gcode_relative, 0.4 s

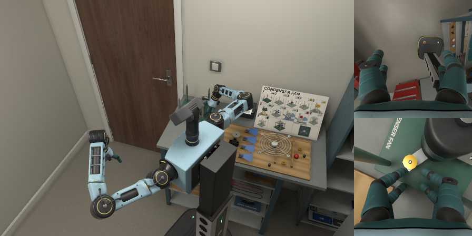R 360 -569 38, 28 30 -91, 72 -69 0, 28, tips 19 -22 131, 19 23 131, -19 22 131, -19 -22 131. L 339 321 314, 0 0 -100, 0 -100 0, 112, tips 19 66 131, 19 -66 131, -19 -66 131, -19 66 131. Base. Camera -515 737 1457, 49 -54 -69, -77 -64 -4

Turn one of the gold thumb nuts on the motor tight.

T1 G91 G1 X13.9 Y13.6 Z-0.8 A0.0 B0.0 C0.0 S29.3
T1 M100 (thumb) -0.2 -1.1 -0.1
T2 G91 G1 X0.2 Y-0.4 Z0.0
